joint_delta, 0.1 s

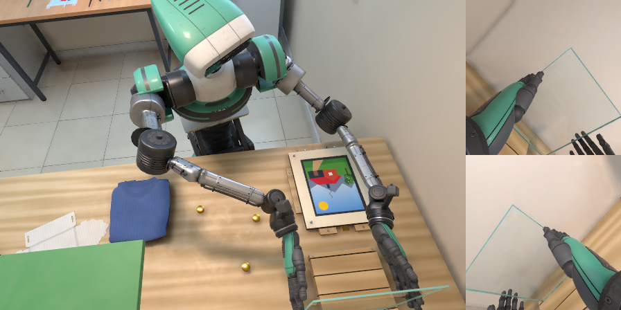R joints 121 7 -116 69 -152 49 14, 794 61 209, 75 65 -15, 62 -76 -20, 30, tips 55 104 74, 26 144 97, 4 153 102, -18 144 99, -40 123 85. L joints 76 33 -47 58 127 -18 19, 814 169 190, 38 -93 0, -93 -38 -2, 29, tips 56 -104 74, 27 -144 96, 4 -153 102, -18 -144 98, -40 -123 85. Torso joints 138. Base. Camera 859 -146 922, -55 14 -82, 33 94 -6

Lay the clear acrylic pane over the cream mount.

R528506520519557498456498t500500500i501497502m500500500r502496504l500501499 L553556420552473507617497t501501501i501506507m500500500r501503504 B500500500
